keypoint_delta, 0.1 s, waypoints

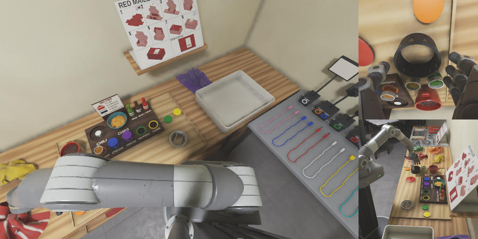R -534 832 94, -7 97 23, -96 0 -29, 122, tips 0 -74 176, 30 72 178, 0 71 178, -30 72 178. Base. Camera 922, 0 86 51, 100 0 0

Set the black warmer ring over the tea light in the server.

R500519500497499499505500502t500503500i500498500m500498500r500498500 B500500500
